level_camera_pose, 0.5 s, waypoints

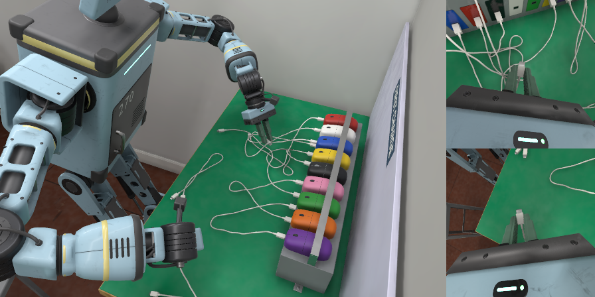R -97 773 494, -13 85 52, 97 0 24, 14. L 177 821 960, 34 83 -44, -81 2 -59, 14. Base. Camera 917, 2 67 74, 100 -3 0
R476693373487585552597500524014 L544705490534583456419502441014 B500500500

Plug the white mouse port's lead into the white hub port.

R493686382519584550593500464000 L555708472551582476455502411000
